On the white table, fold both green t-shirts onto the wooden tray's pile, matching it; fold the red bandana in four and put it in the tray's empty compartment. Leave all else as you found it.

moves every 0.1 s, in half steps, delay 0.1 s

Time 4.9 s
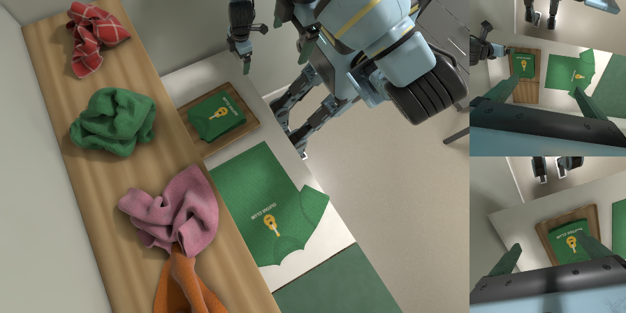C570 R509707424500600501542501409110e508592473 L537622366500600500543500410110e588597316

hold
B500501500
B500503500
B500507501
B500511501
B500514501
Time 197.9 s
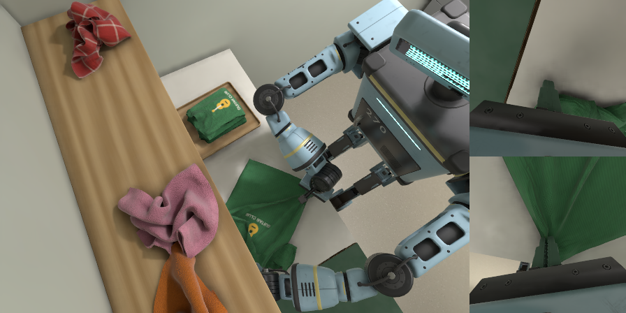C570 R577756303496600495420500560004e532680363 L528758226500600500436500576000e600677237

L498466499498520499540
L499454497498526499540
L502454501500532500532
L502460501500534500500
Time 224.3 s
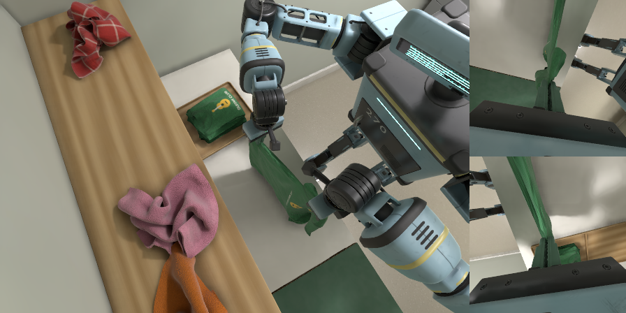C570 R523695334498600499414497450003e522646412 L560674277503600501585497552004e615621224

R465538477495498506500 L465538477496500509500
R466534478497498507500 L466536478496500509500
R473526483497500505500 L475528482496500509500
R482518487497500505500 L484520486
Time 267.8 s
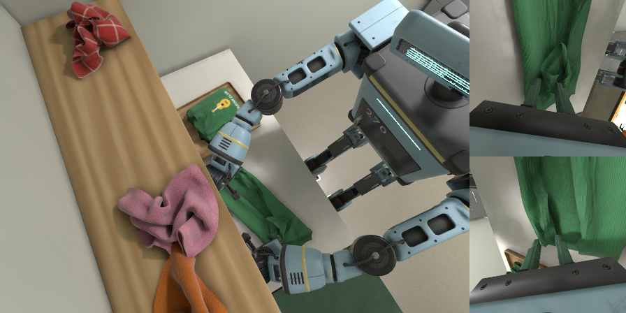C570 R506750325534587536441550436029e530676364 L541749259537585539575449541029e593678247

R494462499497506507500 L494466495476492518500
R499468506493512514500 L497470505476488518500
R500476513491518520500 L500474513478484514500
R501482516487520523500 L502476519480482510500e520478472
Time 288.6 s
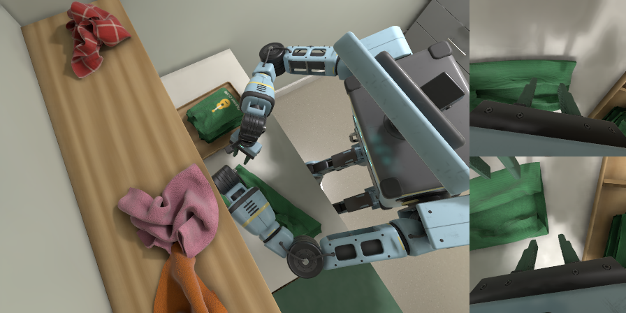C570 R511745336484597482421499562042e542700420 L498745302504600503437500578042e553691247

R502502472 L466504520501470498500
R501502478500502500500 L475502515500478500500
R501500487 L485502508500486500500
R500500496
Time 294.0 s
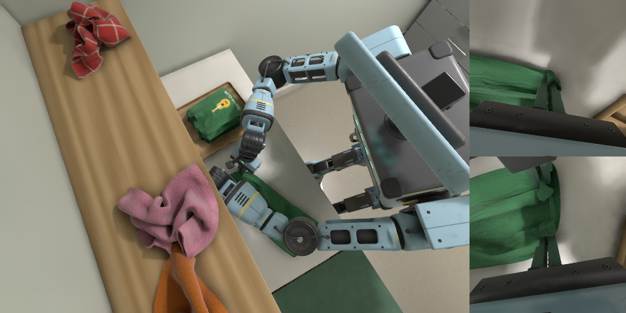C570 R511758327484597480422500563004e542707411 L491758306504600506423499563005e552695261

R500510500
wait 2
R503494504497500501500 L500494496497500501500
R505476503496500503500 L503476495494498504500
R507454503493500506500 L504454491489498508500
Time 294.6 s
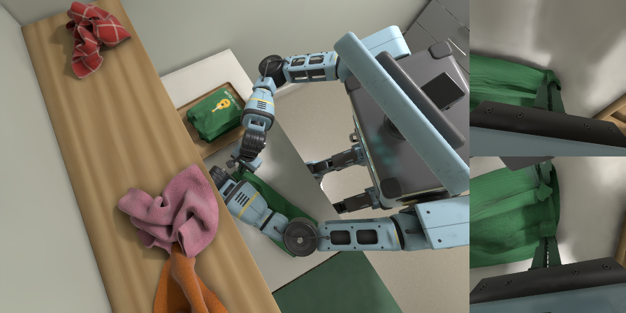C570 R512757327484596479422500563004e542707412 L491757306503600504423500563005e552695260

R510440502489500508500 L509440491487500509500
R512438497489500510500 L512438488488500507500
R516438490491500509500 L516440485489500508500
R519440483494500508500 L517442482494500508500
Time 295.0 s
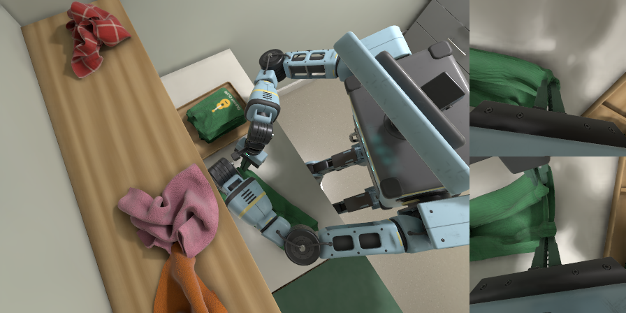C570 R514744327477593472422500563004e542704416 L493744304496600496422500563005e551690254

R523444480497500507500 L522444482497500507500
R525446479498500508500 L525444481498500508500
R527446480500500509500 L525446479500500509500
R529450476503500508500 L528450478503498508500
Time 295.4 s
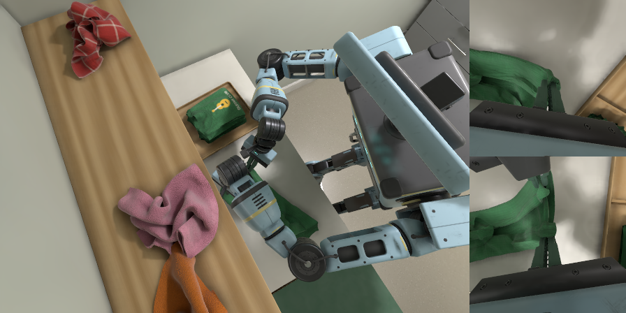C570 R519732322471591470423496563004e540701414 L498732300489599493422496563005e551685245

R529454476505500509500 L529454476503498508500
R525464479504500506500 L524464478504500506500
R518476486503500504500 L518476486503500504500
R508488493501500503500 L510490494
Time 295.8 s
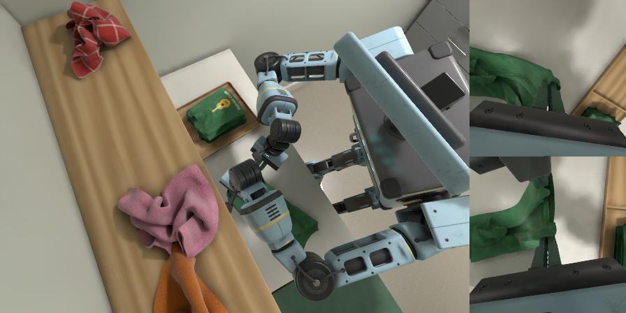C570 R524723318467590472423491563004e536697407 L503723295484599496422490562005e554683235

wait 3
L500500500
hold
hold
L500498500
R502494501 L500492500499500502500
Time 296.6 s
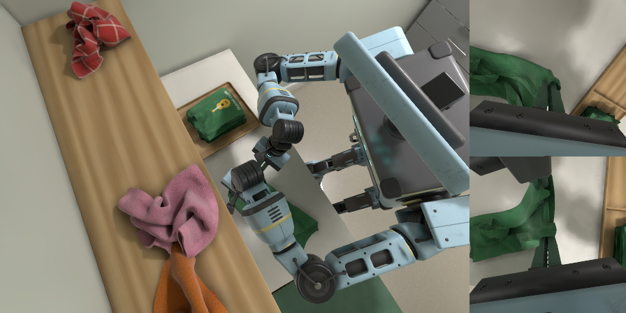C570 R525722317466590472423490563004e536696405 L504722295484599496422490562005e554682234

R502484501 L498484499
R500474500 L498476499
R501470498 L500470500
R500470500 L500468500499502502500
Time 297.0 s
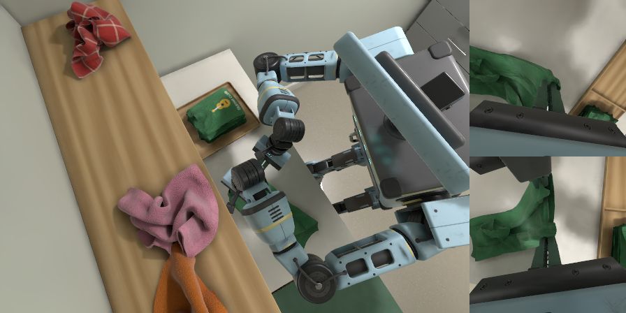C570 R525719317466590472423490563004e535695405 L504719295484599495422490562005e554681234

R500470500 L500470500e496472500
R500476500 L499476502e496468498
R500484500499500502500 L500484500e500474496
R500492500 L500492500
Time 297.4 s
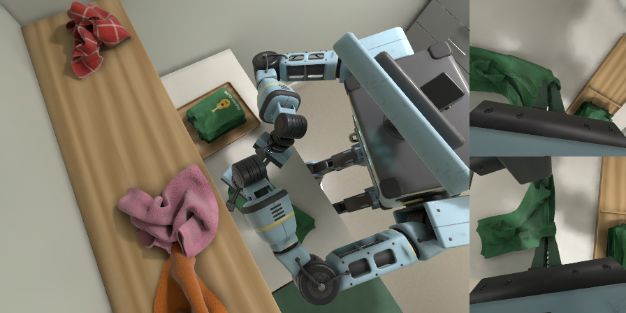C570 R525713317466590472423490563004e534692404 L504713295483598495423490563005e553676234

hold
hold
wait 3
R503500499502500501500 L501500498502500501500
R511502492504500502500 L511502490504500502500
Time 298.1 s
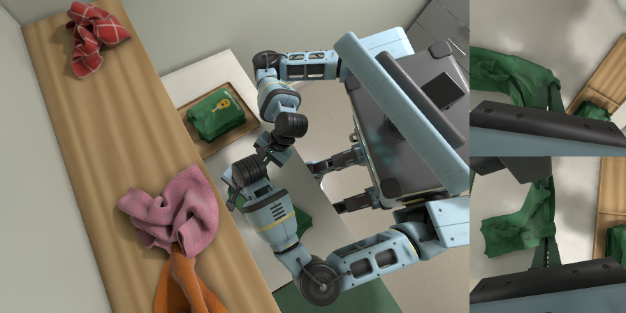C570 R525712317465589472423490563004e534691404 L504712295483598495423490563005e553674234

R522504482505500504500e493490472 L523504480506500505500
R532508473508500506500e487476461 L535508472508500506500
R539512468510500507500e485466451 L542512467510500507500
R541516469512500508500e489464444 L546516464510500507500
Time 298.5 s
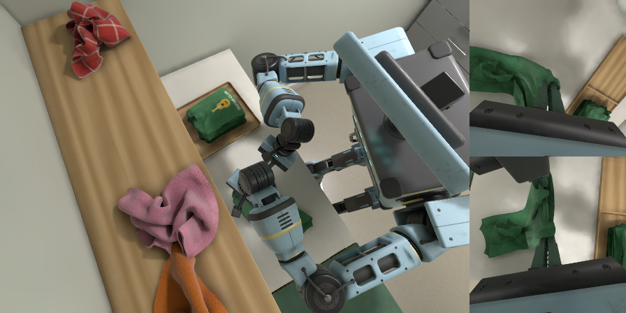C570 R529713314463589475423485562004e532688398 L508713291480598499423485562005e557676227

R541518469512500508500e493478439 L543518465511500505500
R540522470511500505500e499494436 L542522467513502506500
R539526470511500505500 L542528467511502505500
R536530470511502505500 L542530467511500505500
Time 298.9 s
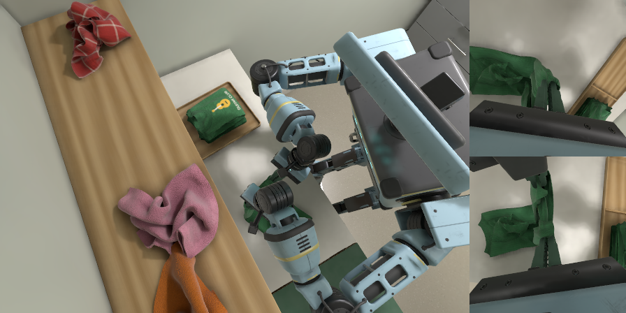C570 R538717307458589482424476561004e530684386 L518717284475597508425476561005e566681213

R535534472512502503500 L539534468510500502500
R537538473510502502500 L539536470510502502500
R534538474508502502500 L535538472510502502500
R534538474508502502500 L535538472510502502500
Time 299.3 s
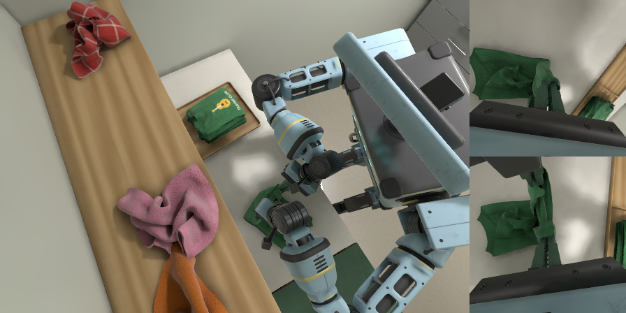C570 R546724301455589490426469560004e532686372 L527724277473595515426470560005e577686202

R534540474509502500500 L536538470508502502500
R534540474509502500500 L537538469508502502500
R532538473509502500500 L536540470507502499500e560500466
R532540473507502499500 L536540470507502499500
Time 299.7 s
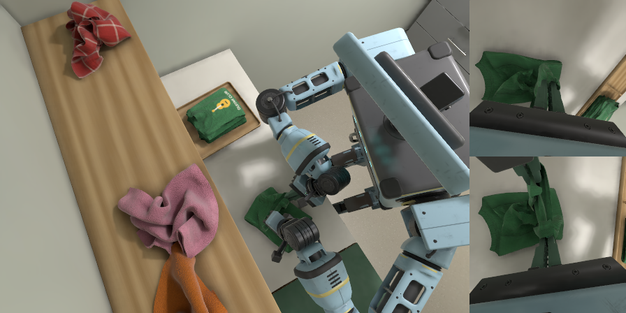C570 R553733295455589496427465559004e536690362 L534732271472594522427465559005e590690194

R532542475505502498500 L535542472507502499500
R533544476505502498500 L535544472505502498500
R533542476504502500500 L535544472505502498500
R532544475504502500500 L533544471505502498500
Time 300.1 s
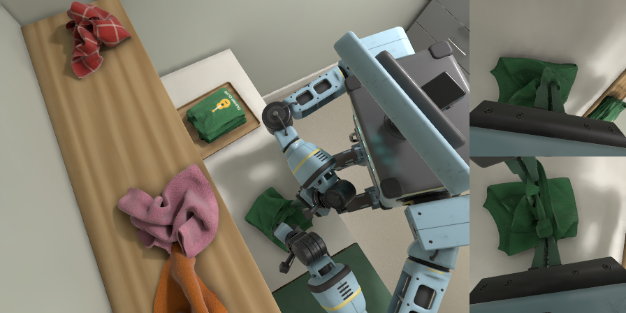C570 R560742289455590501428463558004e542695353 L542742265474593526428463558005e602690188

R530544474504500497500 L530544474
R525536481 L523536480
R517526488501500498500 L517526488501502498500
R509514495 L507512494
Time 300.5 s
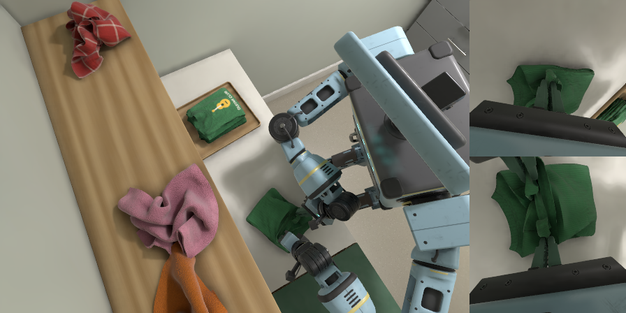C570 R566751284456590504428462558004e547699346 L549751259475592529428462558005e612689185

L502504496500500500500
hold
L500500500
hold
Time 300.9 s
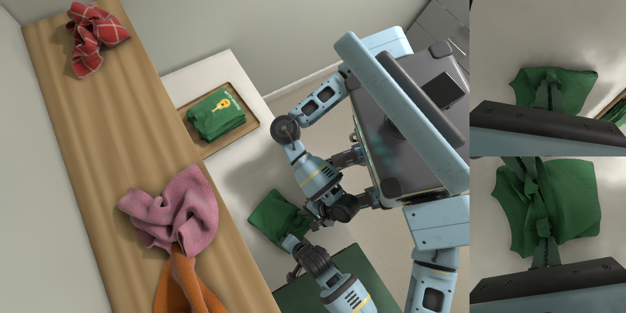C570 R567752284457590504428463558004e548700346 L550752259476592529428462559005e613689185

R500500500500500500529 L500500500500500500528
R500496500498502499500 L500496500498500499500
R498490499495502496500e490490506 L500492500495500496500
Re489488506 L499492502
hold
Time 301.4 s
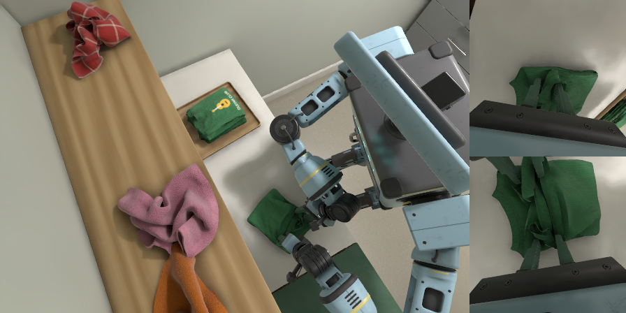C570 R567751284458591503427464559033e547699346 L550751258477593528428464559033e612689185

hold
R500498500498500499500
hold
hold
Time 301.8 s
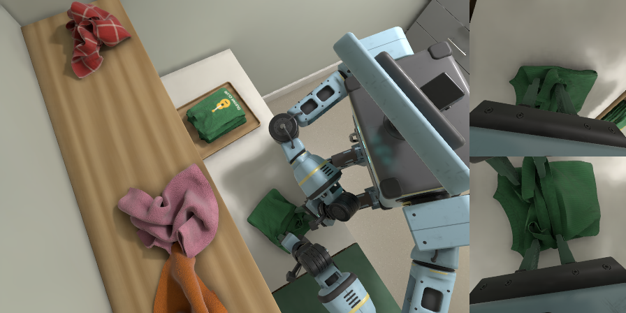C570 R567751283459591502427466559033e547698347 L550751259477593527427465559033e611690185

hold
R500484500499500497500e491480500 L499484502497498496500
R498466504496500494500e481462507 L496468503493498492500
R491454509490500489500e469454523 L489456510489500486500
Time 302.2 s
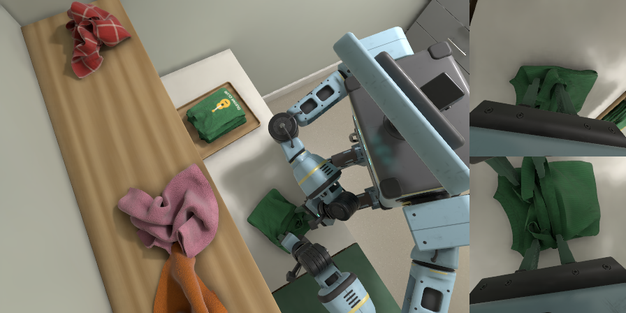C570 R567750284460591502427467559033e546697347 L549750259478594527427466559033e611690186

R484454515488500483500e461452541 L479454517486500482500e427494523
R473460520487500481500e461468559 L468462527485500480500
R468472525486500482500e467490571 L461472532484500482500
R472488522489500486500e476502561 L467488529489500486500
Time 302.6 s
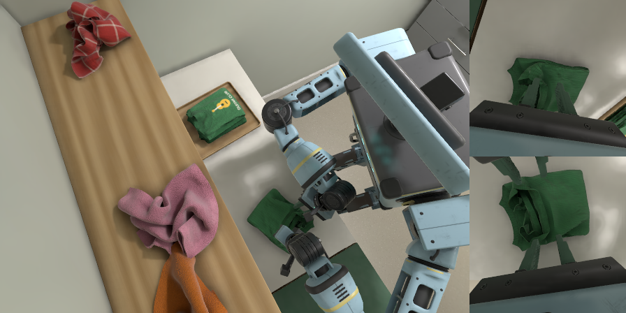C570 R563740286469595494424480562033e538688355 L545741262489598518423480561033e597688190

R480496515494500490500 L475496519494500490500
R490498506495500496500 L489498508
R496500503498500499500 L496498503
hold
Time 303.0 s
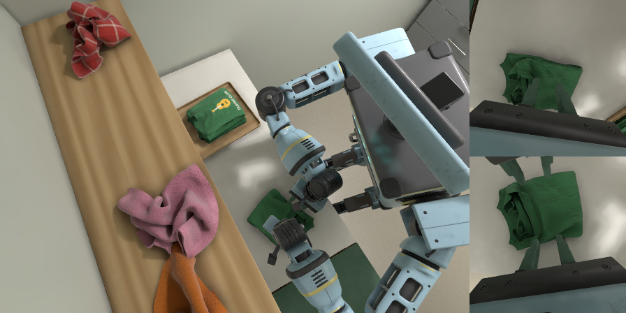C570 R559739290477597488423489563033e535688365 L540739267497599512422490562033e585689197

hold
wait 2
R500504500500500500467 L498506499498500499467
R492530503499500497500 L495530502
R485552508497500496500 L489550504498502499500
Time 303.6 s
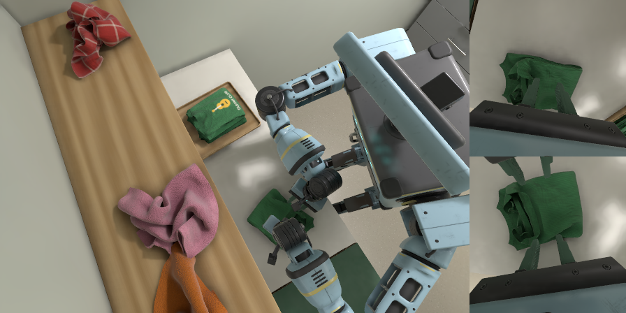C570 R559739290477596488423489563028e535689365 L540739267497599511422490562033e585690197

R488540507 L491540505
hold
hold
hold
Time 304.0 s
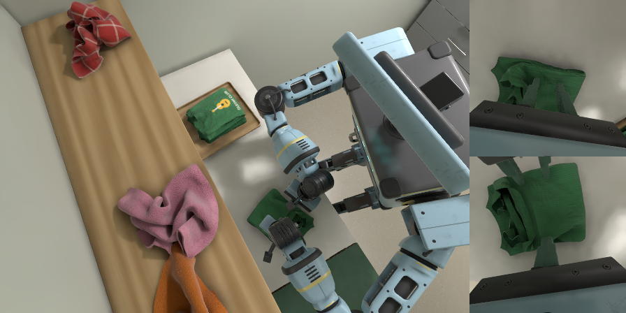C570 R557746291478597487423491563000e535693368 L538746267498599511423491563027e584693199

hold
hold
hold
hold
R498510499 L501510498
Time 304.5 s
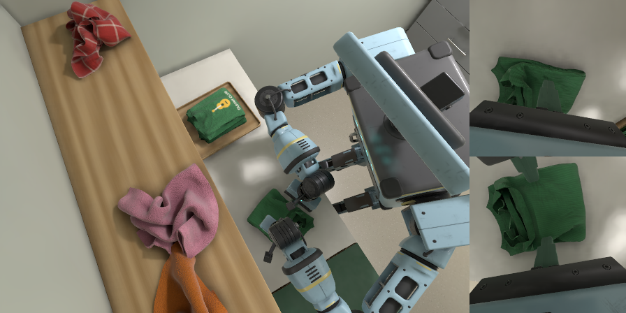C570 R557746291478597487423491563000e535692368 L538746267497599511423491563000e584693199

R498520499 L501520498
R500530500 L500530500
R499536502 L500534500
R499530502 L500530500
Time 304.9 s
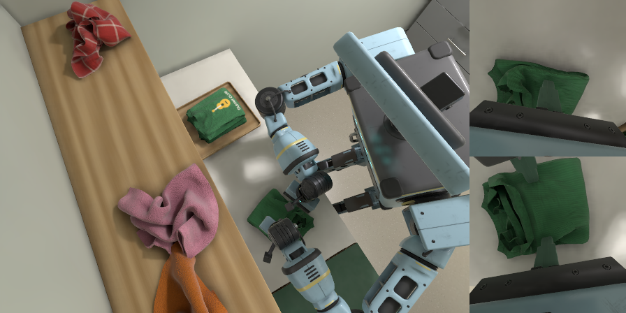C570 R557751291478597487423491563000e536694368 L538751267497599511423491563000e585694199

R500520500 L502520501
R500510500 L500510500
R500504500
hold
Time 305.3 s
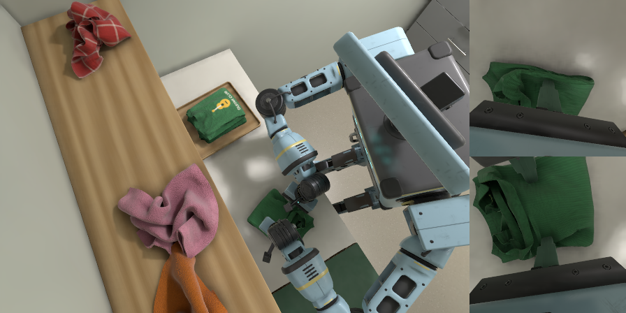C570 R556755291478597487423491563000e536697369 L538755267497599511423491563000e586697200

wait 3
R500502500
L500502500
R500504500 L500504500
L500504500
R498504499 L500504500
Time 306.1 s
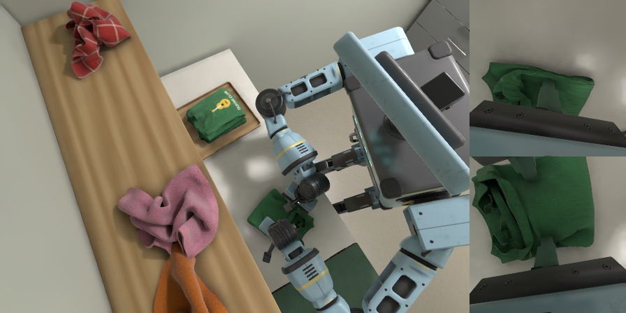C570 R556755291478597487423491563000e536697369 L538755267497599511423491563000e586697200

L500504500
R500504500 L500504500
hold
hold
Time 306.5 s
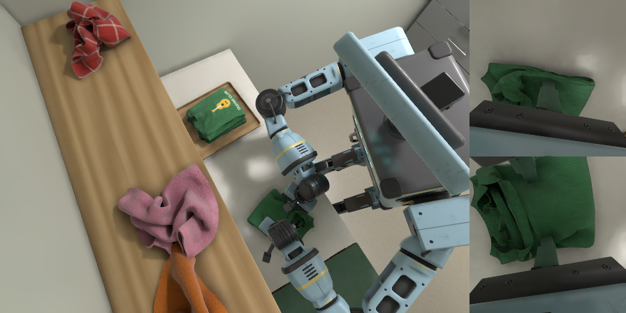C570 R556756291478597487423491563000e537697369 L538756267497599511423491563000e586697200

L500502500
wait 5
R498502499 L500502500
hold
R501504498 L499504502
hold
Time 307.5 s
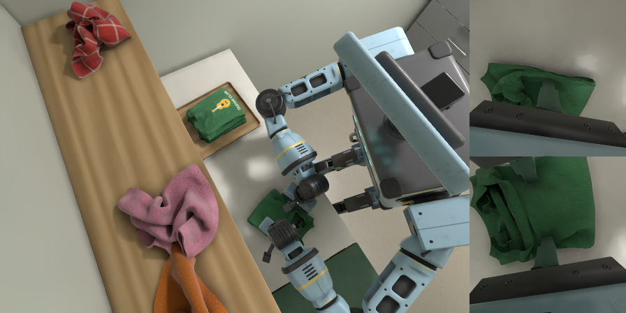C570 R556756291478597487423491563000e537697369 L538756267497599511423491563000e586697200

R500502500 L500502500
hold
R498502499 L500502500
R498504499 L500504500
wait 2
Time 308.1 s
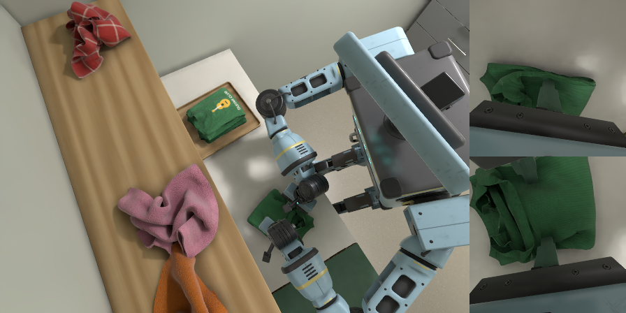C570 R556757291478597487423491563000e537698369 L538756267497599511423491563000e586697200

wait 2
R501500498500500500540 L501502498501500498540
R507500494500500500540 L507502494501500498540
R515500487500500500540 L514500489500500500540
R518500484500500500540 L518500484500500500540
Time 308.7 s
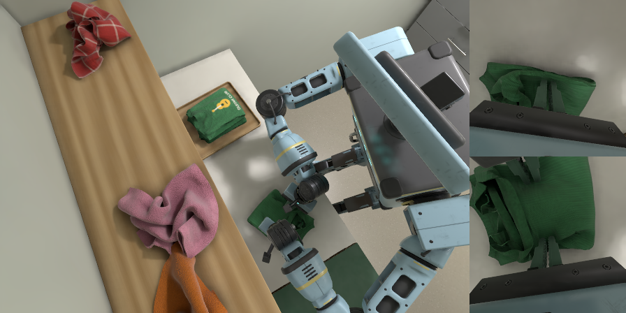C570 R556756291478597487423491563013e537698368 L539756267498599511423491563013e586697199

R518500484500500500540 L521500483500500500540
R518500486501500498540 L520500485500500500540
R518500486501500498540 L518500484500500500540
R520500485500500500531 L518500484500500500530
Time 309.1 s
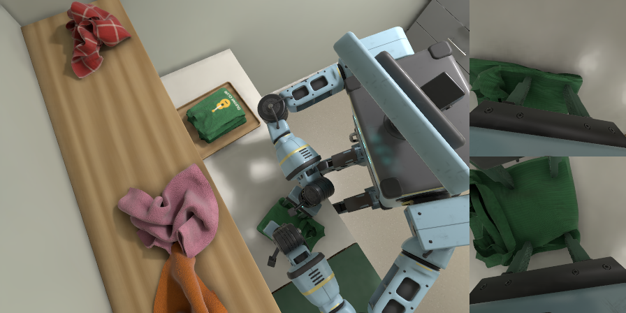C570 R560756287478597487423492563071e538698364 L543756264498599511423491563071e590696196

R520500485 L518500484
R518498484 L518500484
R518500486 L518500486
R511502492 L511502492
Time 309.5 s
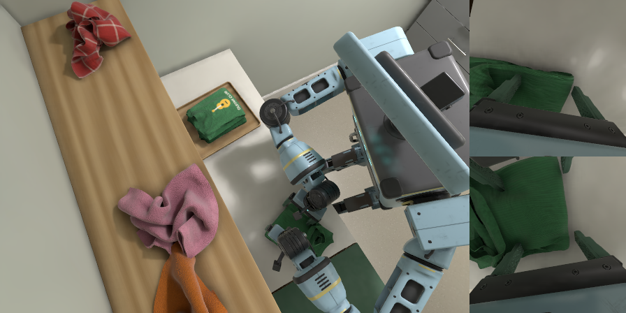C570 R564756284479597486423492563102e540699360 L547755260498599511423492563101e594695194

R502504496 L504504497
hold
hold
hold
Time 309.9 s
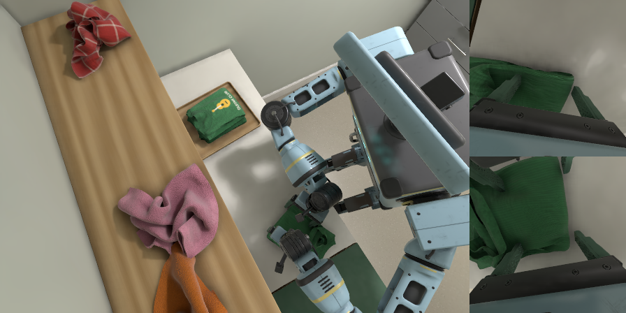C570 R566756283479597486423492563102e541699359 L548755259498599511423492563101e596694193

R496502503 L496502503
R489502508 L489502508
R480502515 L482502516
R473500520 L475502521
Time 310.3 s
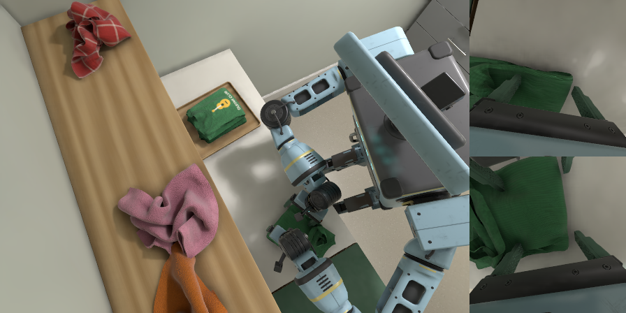C570 R564756284479597486422492563102e540699359 L547756260498599511423492563101e595695193

R469500523 L472500522
R471500524 L469500523
R472500522 L469500523
R472500522 L471500524
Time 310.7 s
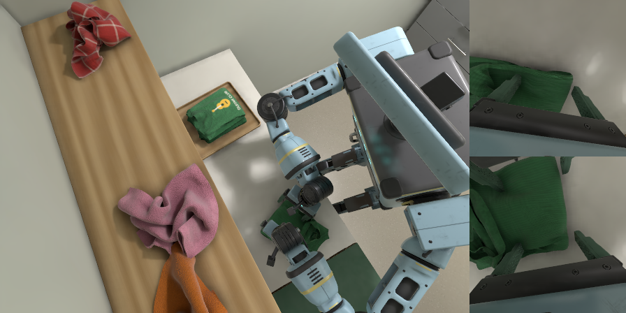C570 R559756289479597486422492563102e538698366 L541755265498599511423492563101e589697197

R472500522 L471500524
R472500522 L471500524
R472500522 L471500524
R471500524 L472500522
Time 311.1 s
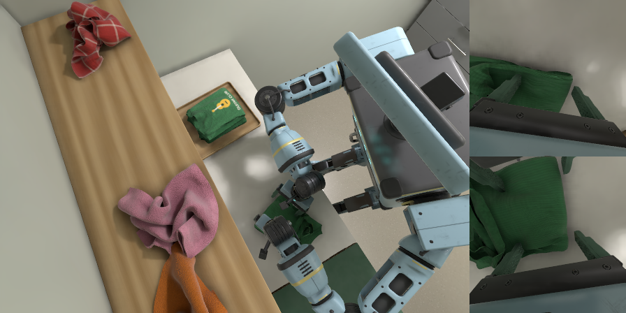C570 R553756294479597486423492563102e536697372 L535755270498599511423492563101e583698202

R471500524 L472500522
R472500522 L472500522
R475502519 L475500519
R481502513 L482500516
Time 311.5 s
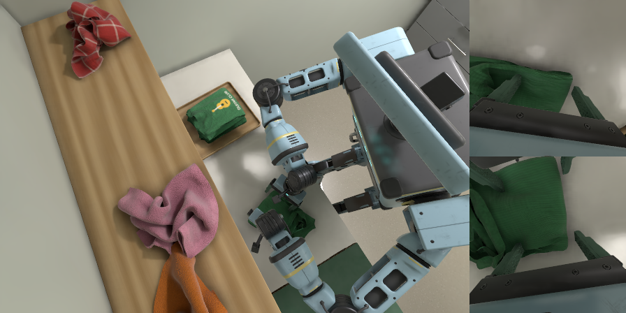C570 R547755299479597486423492563102e534696378 L529755275498599511423492563101e578699207

R489502508 L489502510
hold
R499500502
L500500500
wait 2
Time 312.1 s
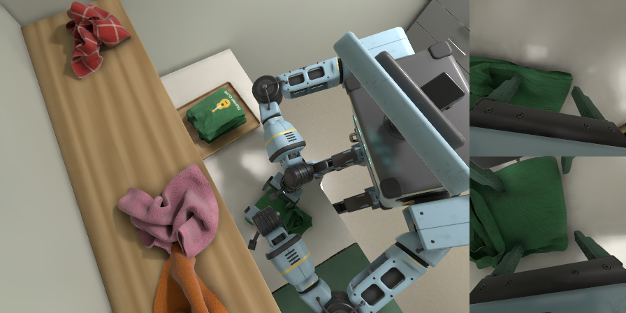C570 R545756300479597486423492563102e534696381 L527755276498599511423492563101e575700210

hold
R500492500498500499500 L500492500499500497500
R500482500497500496500 L500482500495500496500
R500472500496500494500 L498474499494500495500
R502466501494500493500 L499470497494500493500
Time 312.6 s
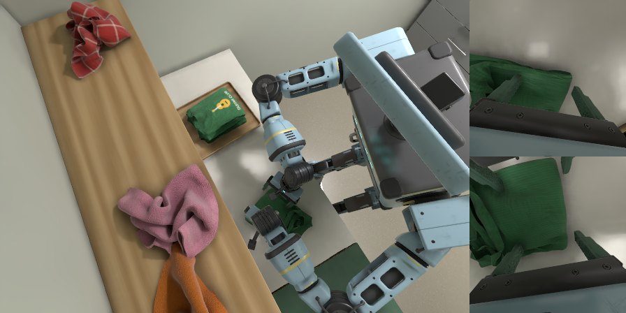C570 R545754300480597485423493563102e534695382 L527753276500600509423494563101e574699210

R502472501494500495500 L501474498494500493500
R500480500495500496500 L500480500
R500490500 L500490500499500497500
hold
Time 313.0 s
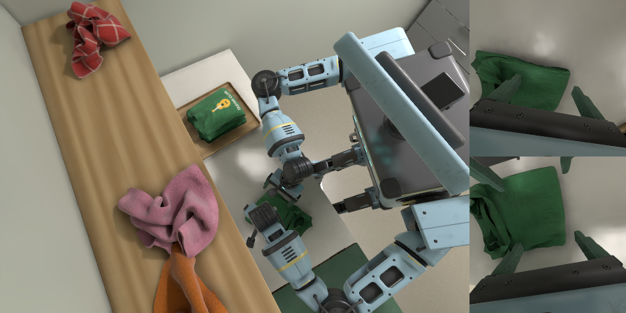C570 R545748300484597482422499563102e533693385 L527748276504600506422499563101e572696212

hold
hold
R506500496498500499460 L505500498498500499460
R511500490497500496460 L511500492497500496460
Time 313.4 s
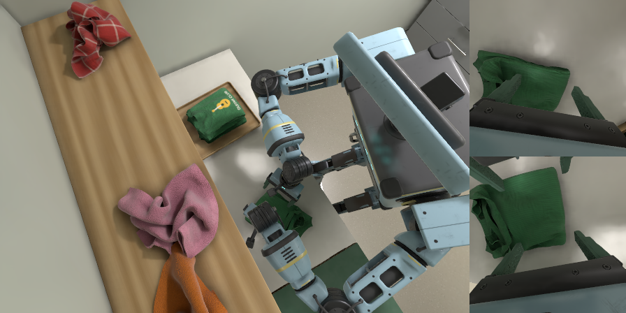C570 R545747300484597482422499563102e533693385 L527747276504600506422500563101e571696212

R518500486496500494460 L516500485495500496460
R519500483496500494460 L518500484496500494460
R521500483496500494460 L521500483496500494460
R521500483494500493460 L521500483494500493460
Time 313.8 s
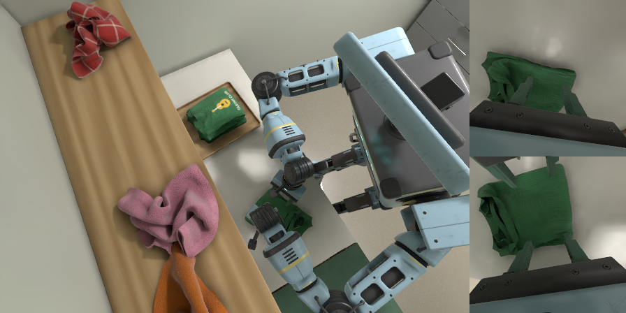C570 R548747298488597479422504563053e533695383 L530747274507600503422504563049e572695211

R521500483494500493461 L521502483494500493465
R521502483494500495500 L521502483494500493500
R518508484 L518508486
R514514489499500497500 L514514489
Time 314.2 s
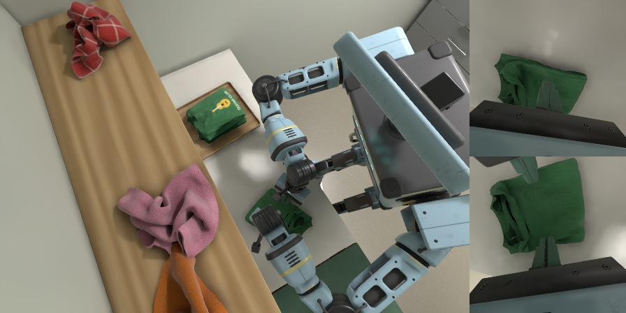C570 R553748294492597475423510563000e534697381 L535748270512599499423510563000e574695209

R508520493 L508522493
R504524495500500500500 L504524495
R503526499 L503524499
R500524500 L500524500
